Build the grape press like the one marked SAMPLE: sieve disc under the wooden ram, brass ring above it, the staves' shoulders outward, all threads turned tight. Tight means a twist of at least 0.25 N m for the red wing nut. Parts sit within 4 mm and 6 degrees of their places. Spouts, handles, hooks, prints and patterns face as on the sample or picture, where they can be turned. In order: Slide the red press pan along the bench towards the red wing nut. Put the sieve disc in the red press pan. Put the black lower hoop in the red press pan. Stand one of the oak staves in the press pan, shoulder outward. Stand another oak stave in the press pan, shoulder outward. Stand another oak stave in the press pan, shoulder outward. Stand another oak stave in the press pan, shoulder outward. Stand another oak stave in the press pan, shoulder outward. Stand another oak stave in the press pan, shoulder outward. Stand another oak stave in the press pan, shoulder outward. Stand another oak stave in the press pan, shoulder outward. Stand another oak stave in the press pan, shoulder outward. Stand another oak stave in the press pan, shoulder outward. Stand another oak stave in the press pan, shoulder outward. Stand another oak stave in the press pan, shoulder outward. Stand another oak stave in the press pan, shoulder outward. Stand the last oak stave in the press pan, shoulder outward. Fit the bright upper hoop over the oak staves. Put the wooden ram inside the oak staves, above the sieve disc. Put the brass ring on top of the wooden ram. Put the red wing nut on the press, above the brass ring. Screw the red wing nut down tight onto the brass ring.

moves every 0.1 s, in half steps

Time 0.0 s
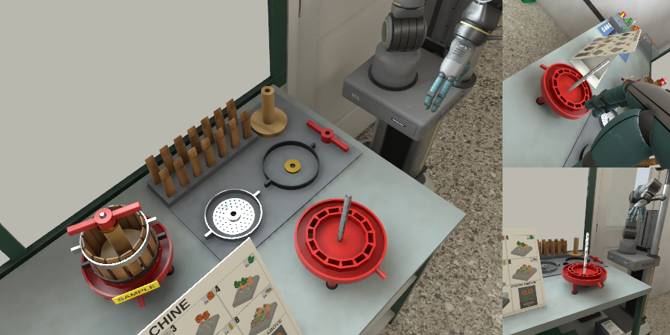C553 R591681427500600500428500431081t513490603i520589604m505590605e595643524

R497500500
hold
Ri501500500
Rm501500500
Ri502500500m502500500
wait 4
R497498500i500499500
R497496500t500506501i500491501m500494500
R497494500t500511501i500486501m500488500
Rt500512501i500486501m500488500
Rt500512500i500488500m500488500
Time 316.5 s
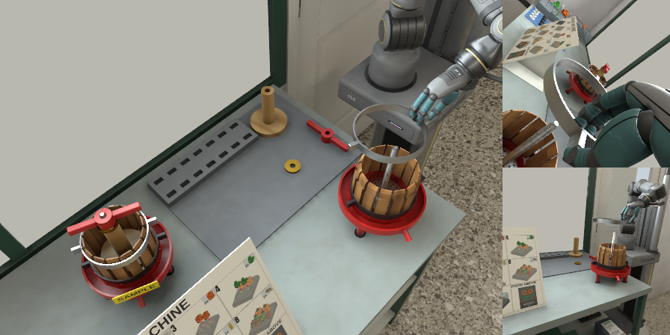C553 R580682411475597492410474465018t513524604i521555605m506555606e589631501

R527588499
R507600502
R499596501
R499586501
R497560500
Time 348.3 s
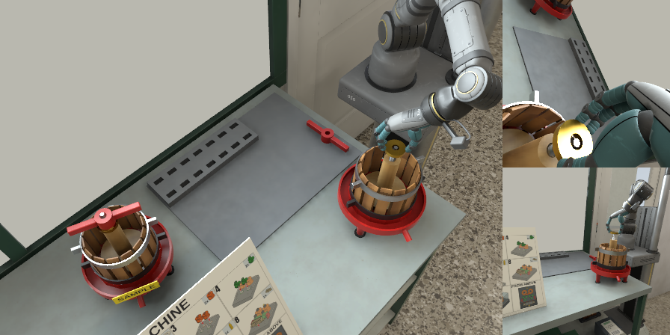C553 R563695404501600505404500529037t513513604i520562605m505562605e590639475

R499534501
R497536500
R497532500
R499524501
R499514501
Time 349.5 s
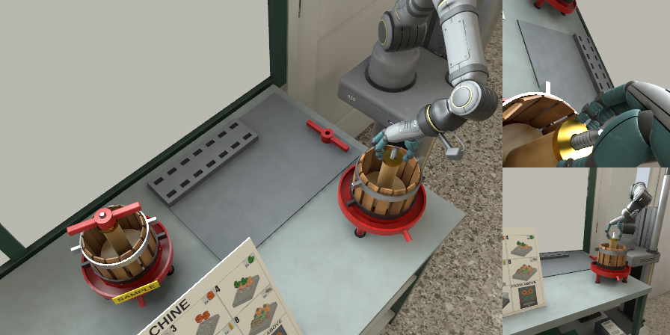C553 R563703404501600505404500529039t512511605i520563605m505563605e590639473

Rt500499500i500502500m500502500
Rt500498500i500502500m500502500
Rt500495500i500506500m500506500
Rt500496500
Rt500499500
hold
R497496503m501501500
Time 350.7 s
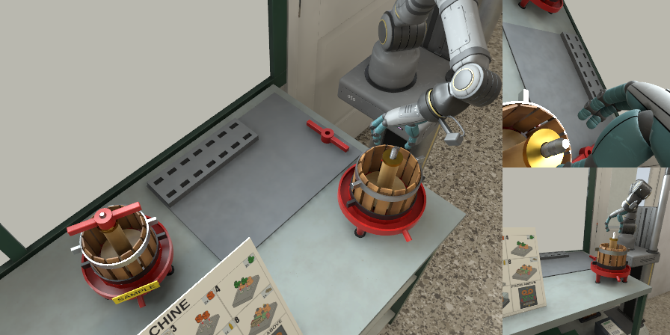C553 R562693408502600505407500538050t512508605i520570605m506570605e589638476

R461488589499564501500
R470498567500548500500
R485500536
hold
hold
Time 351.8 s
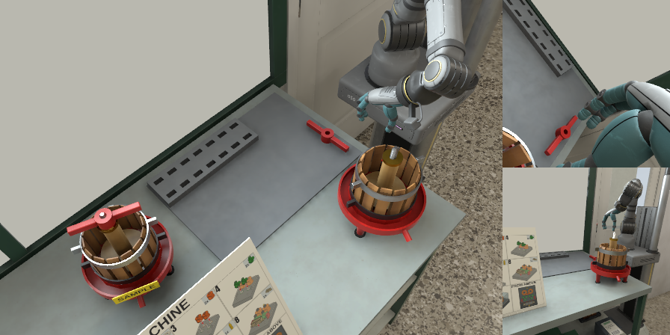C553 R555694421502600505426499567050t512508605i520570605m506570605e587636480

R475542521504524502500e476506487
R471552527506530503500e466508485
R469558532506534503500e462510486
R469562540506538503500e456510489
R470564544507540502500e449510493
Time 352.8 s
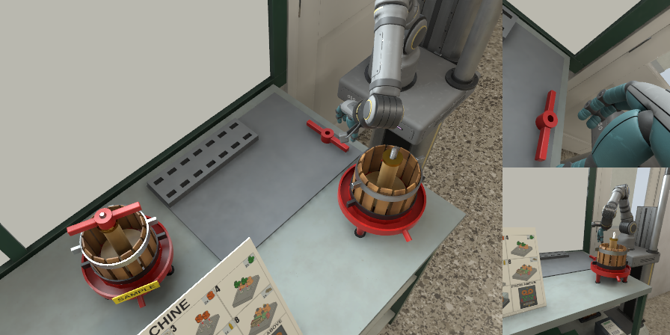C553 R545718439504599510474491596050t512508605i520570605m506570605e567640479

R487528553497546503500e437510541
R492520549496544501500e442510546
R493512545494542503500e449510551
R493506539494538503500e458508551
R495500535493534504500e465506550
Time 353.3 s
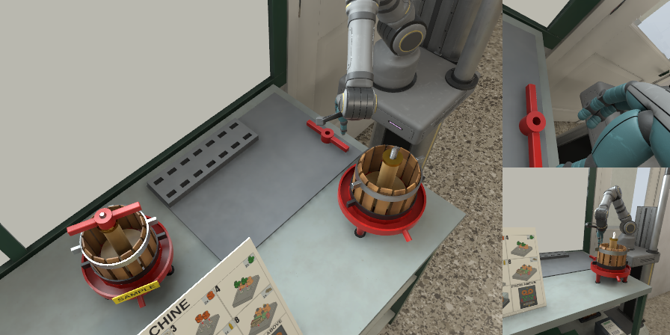C553 R543722448504600505505495600050t512508605i520570605m506570605e555642488

R495496530493530504500e472506549
R496494525493524504500e478506543
R495494518496520504500e483506535
R497494514497514503500e489504524
R497496508499510501500e494502514
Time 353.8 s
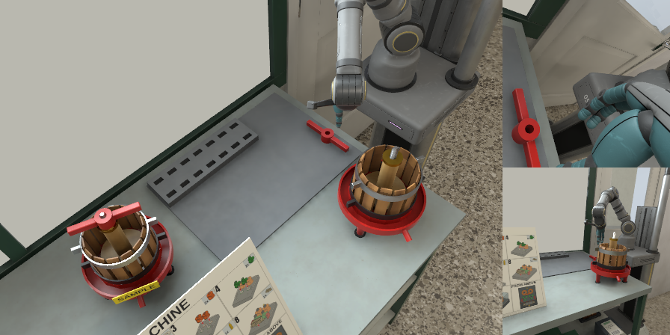C553 R542721453501600500521500598050t512508605i520570605m506570605e550643497

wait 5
R500500500
hold
hold
hold
R491534522500524500500
R483568543500548500500
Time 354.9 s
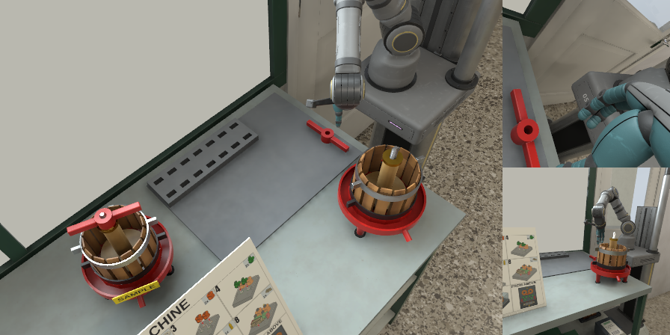C553 R542721453501600500525500597050t512508605i520570605m506570605e550643498

R476596556500568500500
R477600552501572501500
R483588535501566501500
R492572521501556501500
R497542508499534501500
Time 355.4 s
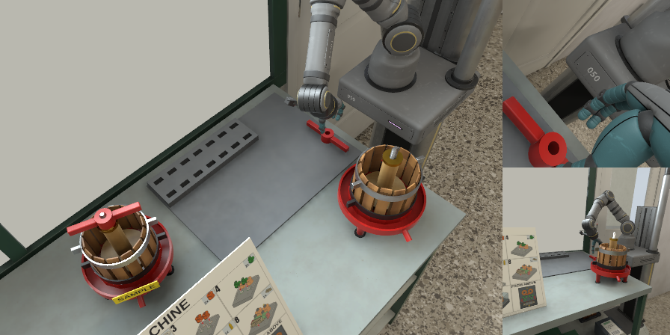C553 R538741463501600500568499574050t512508605i520570605m506570605e542649502

R500520503499516501500
hold
hold
hold
R497516500
R497532500
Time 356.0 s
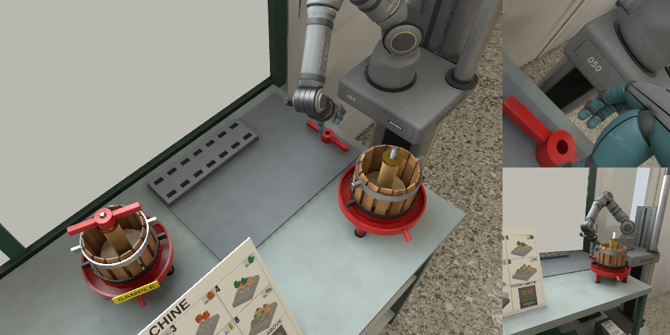C553 R538744463500600500573500568050t512508605i520570605m506570605e541650502

R497546500
R497546500501500501500
R499532499
R500516500
R500504500500500500500
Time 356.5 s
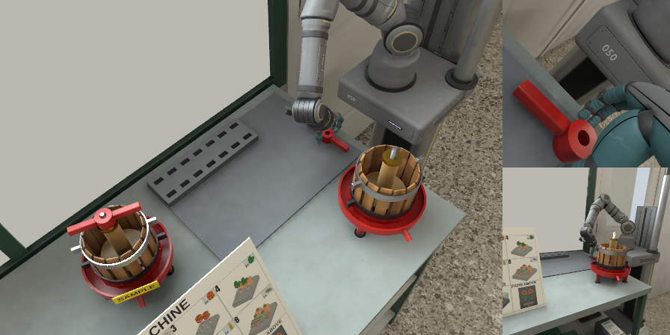C553 R538752463500600500573500568050t512508605i520570605m506570605e537655500

hold
hold
R499498501t500503500i500497500m500497500
Rt500505500i500495500m500495500
Ri500495500
Rt500505500i500495500m500495500
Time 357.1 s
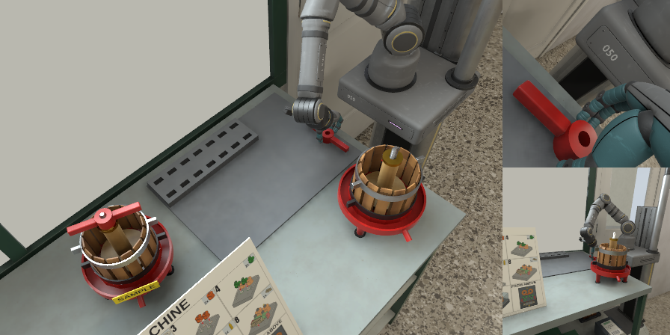C553 R538752463500600500573500569041t512512605i520565605m506566605e537655500

Rt500504500i500495500m500495500
Rt500504500i500495500m500495500
Rt500504500i500495500m500495500
Rt500504500i500495500m500495500
Rt500501500i500499500m500499500
Rt501510498i499496499m500496499
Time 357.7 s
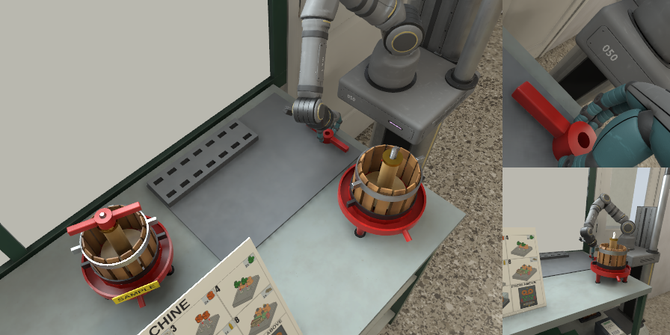C553 R538752463500600500573500569032t512515605i520559606m506560606e537655500

Rt502519495i499492498m499493497
Rt502526493i498488497m499489496
Rt501521494i499490497m499490496
Rt501516496i499492498m500492497
hold
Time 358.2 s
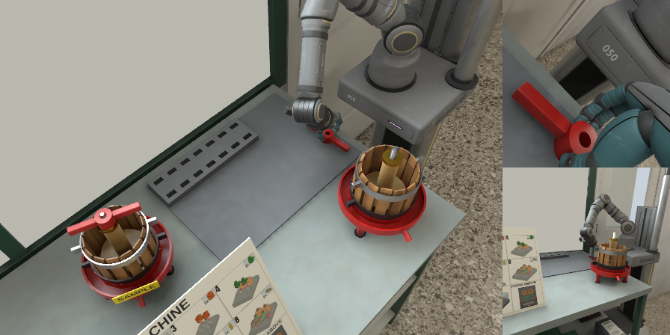C553 R538752463500600500573500569029t513518604i520559605m505559605e537655500

hold
R500474497
R502448496500496500500
R502428490500480500500t501517496
R503422486499460499500t501516496
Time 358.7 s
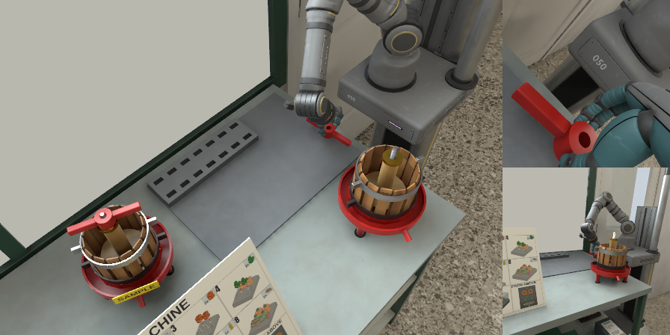C553 R538744462500600500569500573029t512518604i520559605m505560605e540651501

R503422480499442499500t501518495i499491498m500491497e529474492
R503422477500434500500t502521494i499490497m500490496
R502424476500430500500t502523493i498489497m499489496
R502424473500430500500m499489496
R502424473501430499500
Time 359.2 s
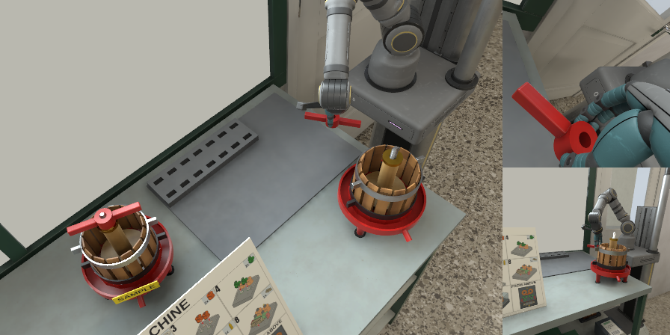C553 R539728457500600499526501597028t512518604i520558605m505559605e547645499

R504424475500430500500
R504426475500430500500
R504426475500430500500
R502426473500430500500
R502424473501430501500e532482516
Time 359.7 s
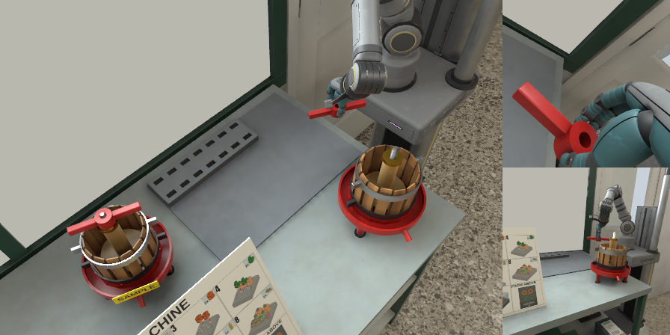C553 R540712451500600500473501596028t512518604i520559605m505559605e556639500

R502424473500430500500
R504424475500432500500
R502426476500432500500
R502430476500434500500e505498531
R501442480500444500500e508496526
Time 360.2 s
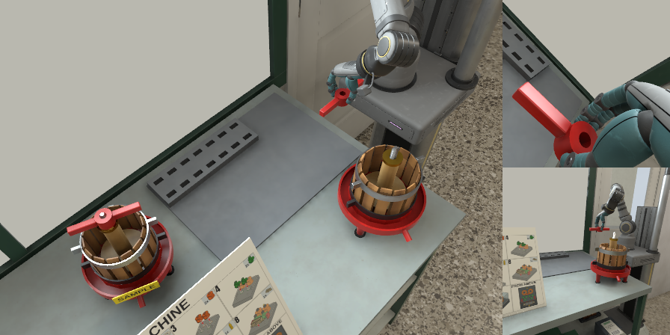C553 R541696446500600500429500571028t512518604i520559605m505559605e559637506

R500456486500460500500e508498520
R500474492500478500500
R499488496500490500500
hold
hold
R499498501
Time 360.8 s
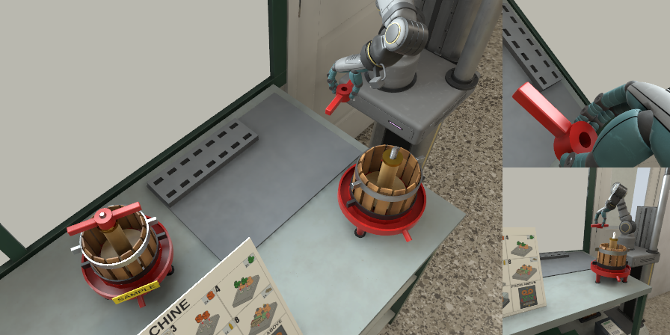C553 R541692444500600500420500560028t512518604i520559605m505559605e560637509

B500501500
B500509500
B500524500
Rt501522493 B500542500
B500553500
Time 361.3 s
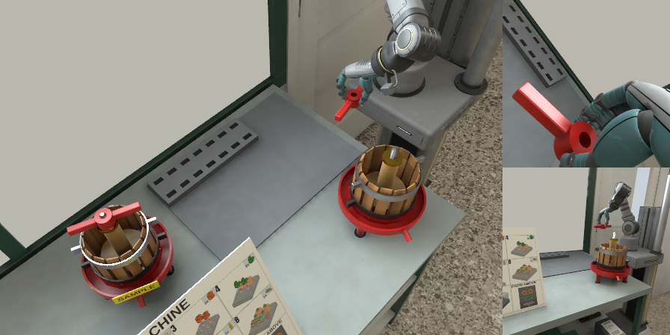C553 R548692437500600500420501560028t512518604i520558605m505560605e566637503

B500556501
B500550501
B500537500
B500519500
hold
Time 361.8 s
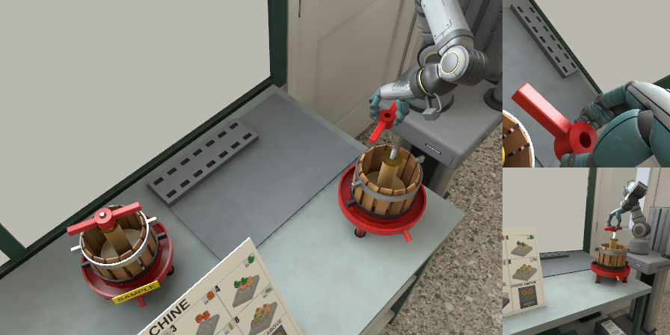C553 R562692422500600500420500560028t512518604i520558605m505560605e580637487

hold
hold
hold
hold
hold
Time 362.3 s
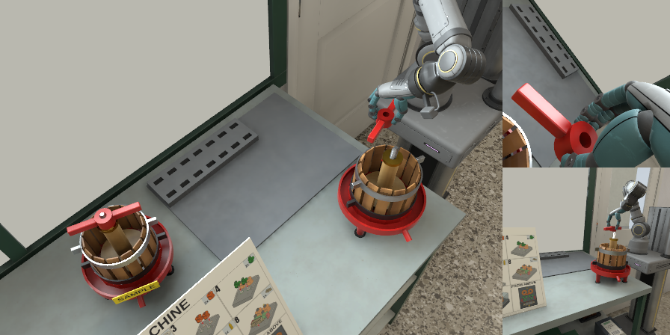C553 R561692423500600500420500560028t512518604i520558605m505560605e580637487

R502488476
R507478446
R511466418
R513462408e522498413
R511478421
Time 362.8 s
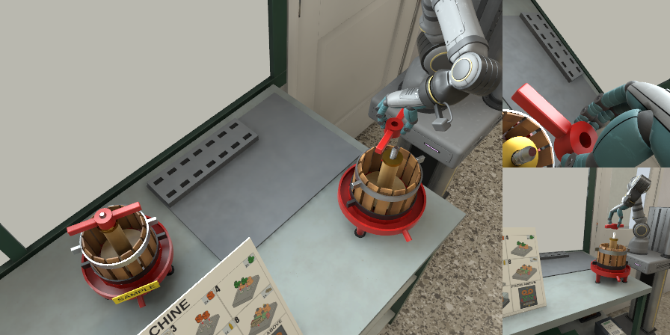C553 R563687410500600500420500560028t512518604i520558605m505560605e586635476

R507502441
R504516466
hold
R500502497
hold
hold
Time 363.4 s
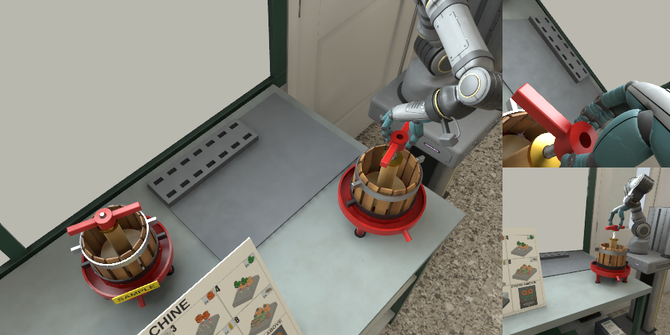C553 R564689404500600500420500560028t512518604i520558605m505560605e582638468

hold
hold
hold
R497496503
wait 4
R499500499
R499504499501500501500e507498496
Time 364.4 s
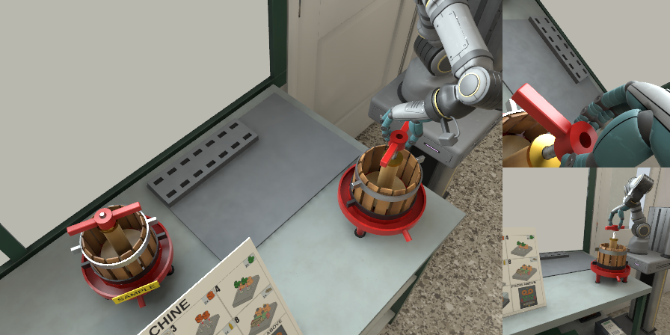C553 R564689404500600500420500560028t512518604i520558605m505560605e582638469

R497508497e510498493
R499508499e513496493
R499508499e507498496
R500508500
R497510500
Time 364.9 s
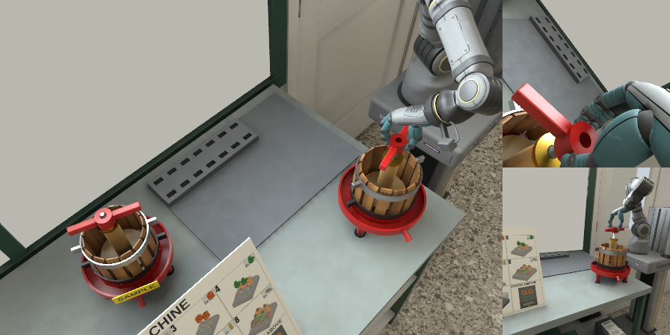C553 R564691403499600501420499560028t512518604i520558605m505560605e584638468

R499510501
R499510501
R499508501
R499508501
R499508501
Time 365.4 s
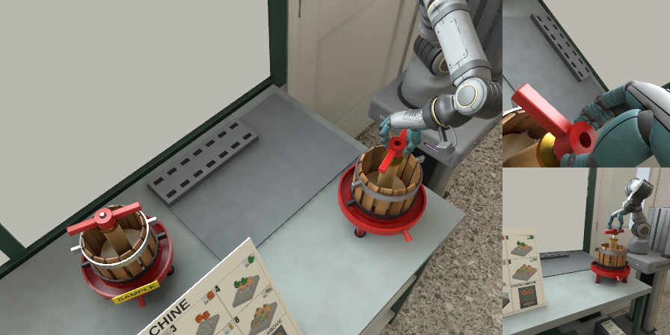C553 R564694403499600501420499560028t512518604i520558605m505560605e583638467

R499510501
R499510501
hold
R499498501
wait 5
Rt502518496i499491498m500491497
R500500500t501507499i500496499m500496499
Rt500499500i500501500m500501500
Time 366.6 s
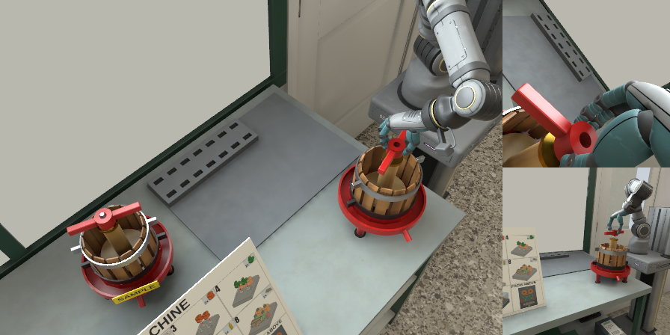C553 R564695403499600501420499560030t512517604i520559605m505560605e583638467

Rt500499500
Rt500499500i500502500m500502500
Rt500498500i500502500m500502500
Rt500495500i500505500m500505500
Rt501490500i500510500m500510500
Ri500509500m500508500
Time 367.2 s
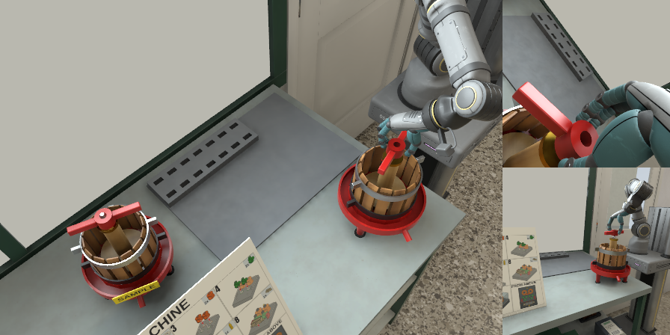C553 R564695403499600501420499560042t512512604i520566605m505567605e583638467

hold
hold
Ri500501500
R497496500
R497480497
R497462494501496501500
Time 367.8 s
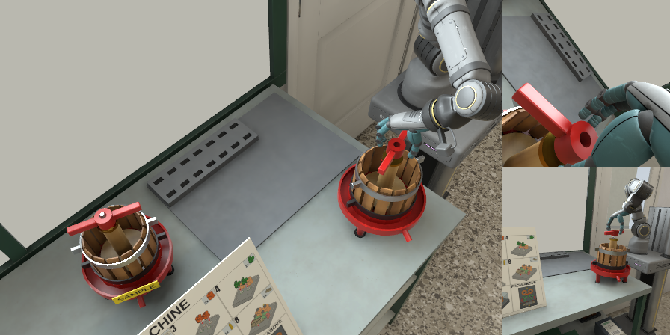C553 R564694403499600501420499560053t512506604i520572605m505572605e583638467

R498460486503478506500
R498474477505458509500t500501500
R497488467505444511500
R497496462505438514500
R495498460504436516500
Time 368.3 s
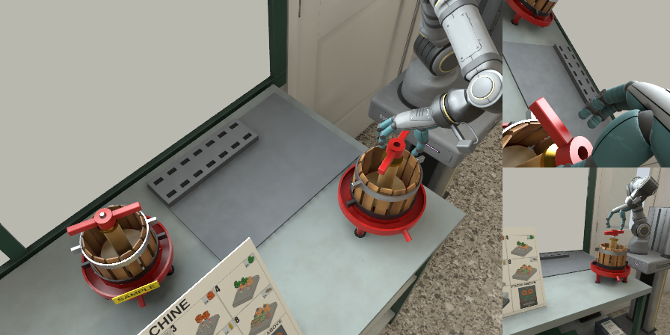C553 R563689398493600503407492535053t512507604i520572605m505572605e585637468

R495498460504436516500
R497498467502444514500
R498498472501456510500
R498500483500472506500
hold
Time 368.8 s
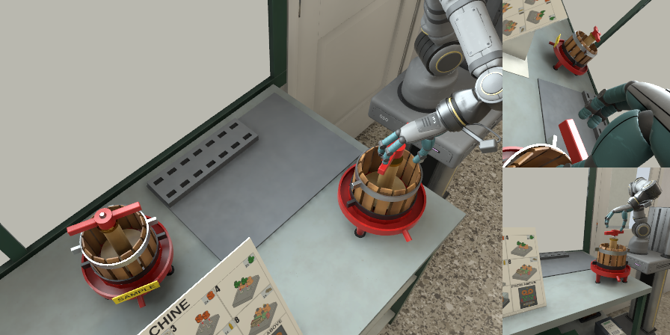C553 R563688391483598500402483497053t513507604i520572605m505572605e588635472

hold
hold
hold
Rt511505501i500507499m500503500
Rt533522497i501520496m500513500
Rt545543484i502535487m500532498
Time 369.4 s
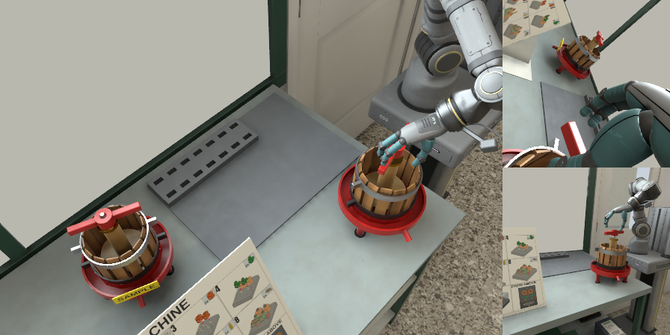C553 R562688390482598499402482495053t526512605i520580604m505576606e588635472

Rt535558468i502539479m499544488
Rt503562461m499538484
Rt489543471i500513489
Rt488520487i500505494
Rt494503500i498496504m499498502
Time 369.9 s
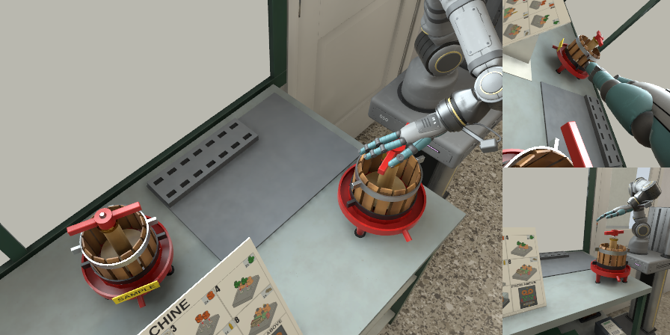C553 R562688390483598499402483495024t552585563i522619583m504624591e588635472

Rt496490508i493471520m499472513
Rt490478511i491444525m499430505
Rt481467507i494435515m501422475
Rt472462496i499451503m502447460
Rt480474495i501475498m502480469
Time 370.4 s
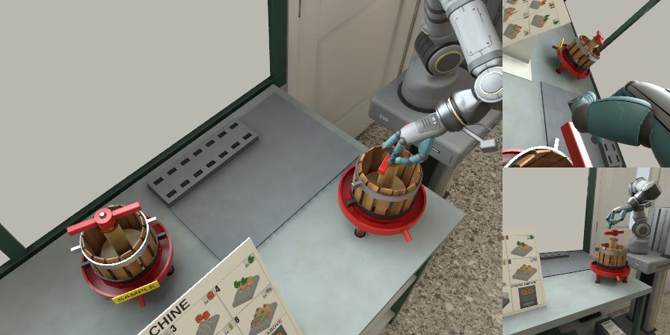C553 R562688390483598499402483495000t532555573i513551607m504541577e588635472

Rt487483495
Ri500497499m500498494
Rt497498498i500497499m500499496
R499510501t498498499i501496499
R499524501
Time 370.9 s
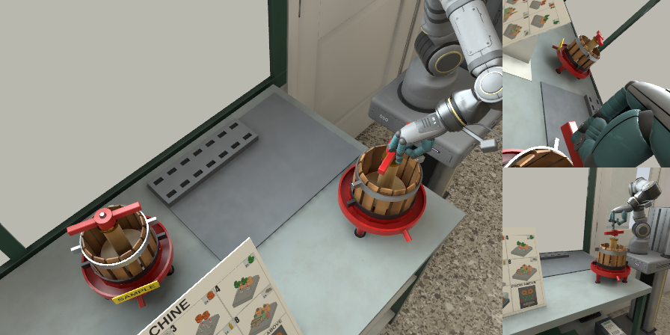C553 R562689391483598499402482495000t519538568i514542605m505536563e588635472

R499534501t499499500
R496536501
R474524511e487502507
R451514524
R435504550e496494551
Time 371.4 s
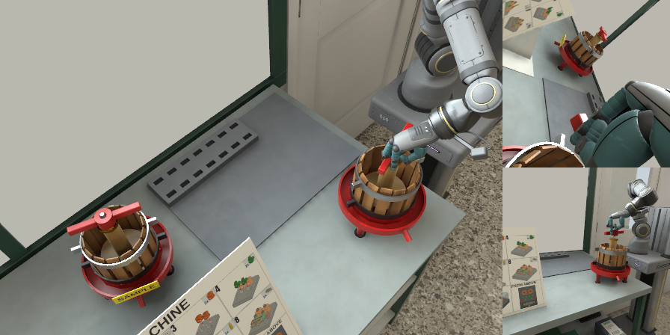C553 R559695392483598499402483495000t518537568i515539604m505536562e586635473

R437504576e478502576
R462502599e458514601
R495502612i499502500
R538498604
R573498586
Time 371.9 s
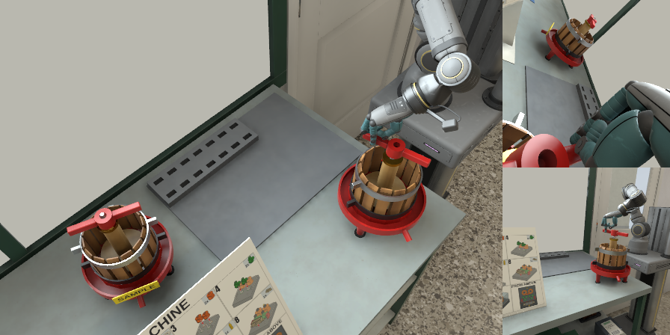C553 R554696411483598499402483495000t518537568i515539604m505536562e578639492

R601500545
R612502507e523484478
R604502459e557462435
R584502423e589454413
R545502397e616458404
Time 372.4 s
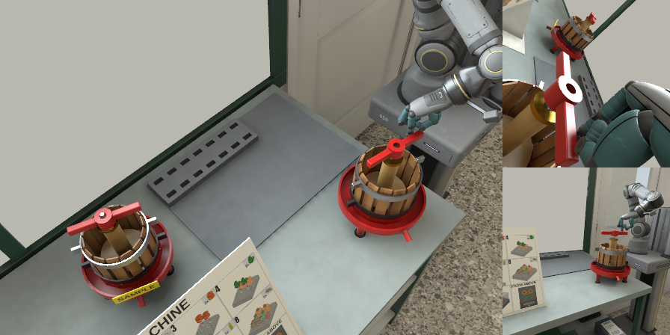C553 R575696412482598499402482495000t518537568i515539604m505536562e584635488

R506502387e647470408
R459498396
R422496414
R392496453
R379498494i499502501e512506478
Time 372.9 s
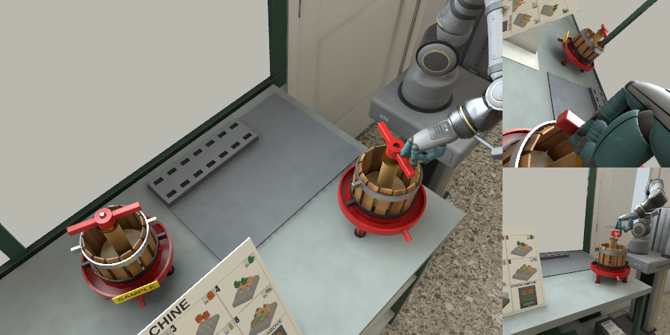C553 R568696392482598500402482495000t518537568i515538604m505536562e614633470

R388498542
R409502581i499503501
R452506603i499504501
R491506613
R537500603e400536616
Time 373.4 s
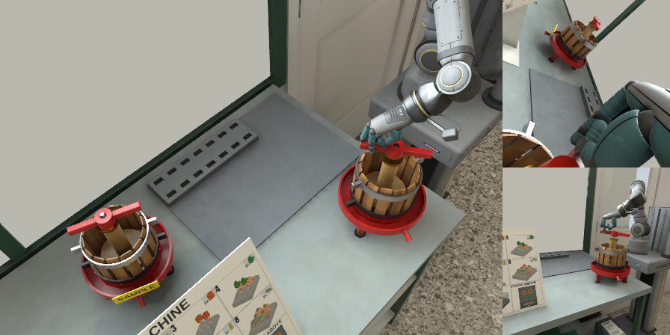C553 R552697407483599499402483495000t518537568i514541605m505536562e588634487

R574496584i499504501e444532583
R601500545i499504501e468518527
R613502506e481504474
R603502460i500499500e516482430
R584502423i500497499e565464408
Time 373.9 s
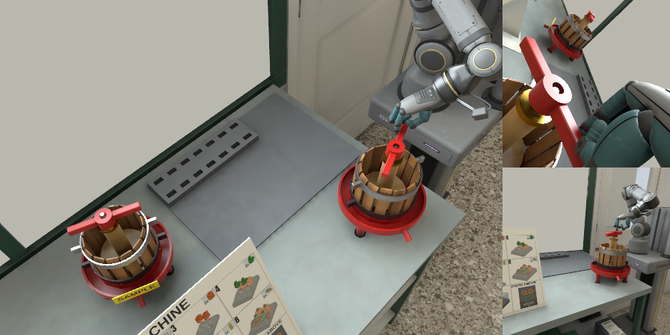C553 R571697415482598499402482495000t518537568i513547606m505536562e580638492

R545504399i500496499e610460404
R506504387i500497499e653468408
R458500397i500496499
R422496414e651506424
R395494453i500497499
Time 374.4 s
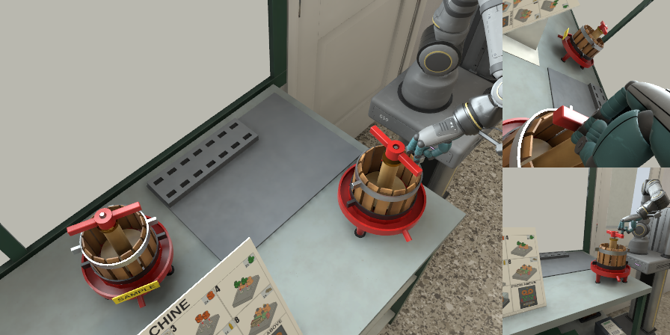C553 R572697394482598500402482496000t518537568i514542605m505536562e611632473

R380498492i501496499
R389500539
R412502572e370488578
R451508596i500501500e328502618
R487506609i499502501e335524634
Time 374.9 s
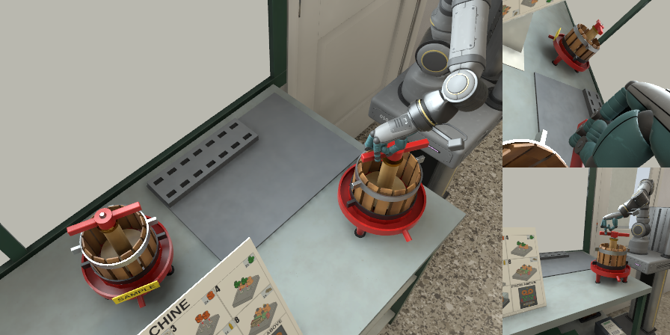C553 R552697401483599500402483495000t518537568i515537603m505536562e598632479

R530500604e386536621
R568496590i499503501
R596498555i500501500e456524541
R610502514e476508487
R607502468i500499500e507486438
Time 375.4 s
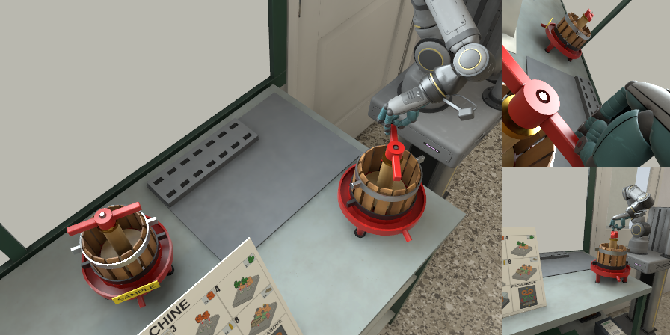C553 R565697417482598498402482495000t518537568i514541605m505536562e580638496

R590502429e558468410
R557502403i500497499e603460402
R514504390501500499500i500498499e648466407
R469500394
R428496409497498500500e654504421
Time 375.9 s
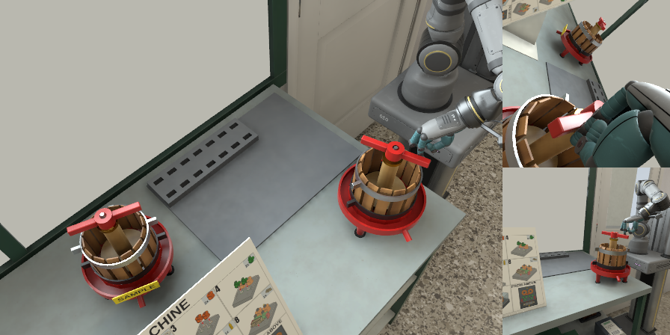C553 R576698399483598501402483495000t518537568i515540604m505536562e603632477

R398496442i499502501
R380498484
R386500531
R406502572500500500500i500499500e383488572
R442506596e333498614
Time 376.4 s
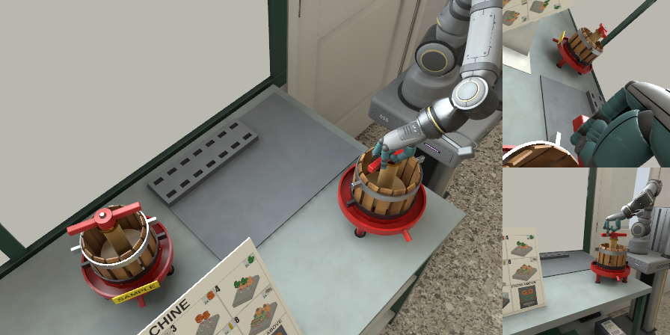C553 R555698396483598499402483495000t518537568i514540605m505536562e609632473

R483506610500500500500e329520634
R522500605i500501500e375534627
R564496591
R592498559e452526548
R610502517i499502501e473510492
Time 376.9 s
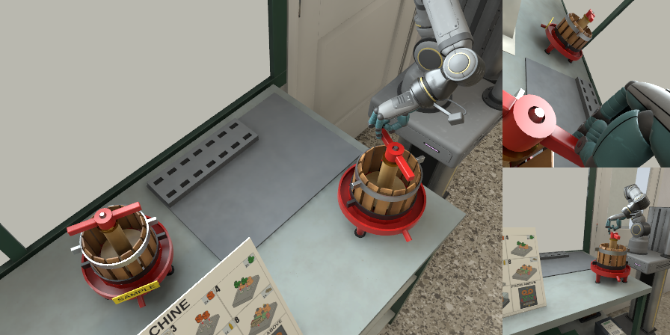C553 R560698416482598498402482495000t518537568i514541605m505536562e582638496

R607502473i499503501e503490442
R591502433i500501500e552470412
R559502405i500497499e602462404
R519502389i500497499e647466405
R479500390e671484413
